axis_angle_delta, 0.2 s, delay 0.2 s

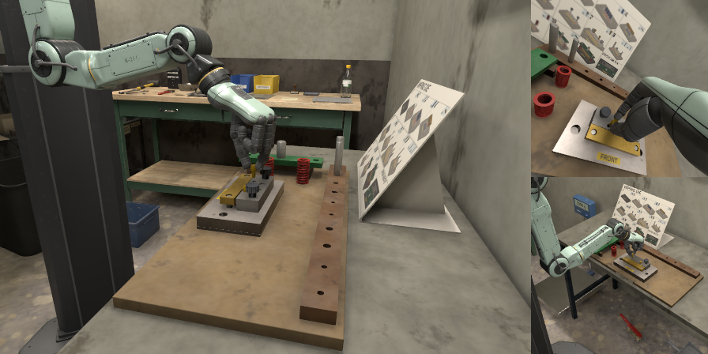R 419 374 112, 2 2 -100, 73 68 3, 1, tips 19 41 149, 22 68 151, 8 53 79, -13 50 70. Base. Camera 1065 107 321, -86 39 -33, 41 91 2

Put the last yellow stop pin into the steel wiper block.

position: 0.2 0.1 -0.3; rotation: -0.27 0.93 -0.23 2.1; gripper: 0.0; thumb: 0.1 0.6 -0.2; index: 0.0 -0.6 -0.1; middle: 0.0 0.0 0.0; ring: 0.0 0.0 0.0
base: 0.0 0.0 0.0
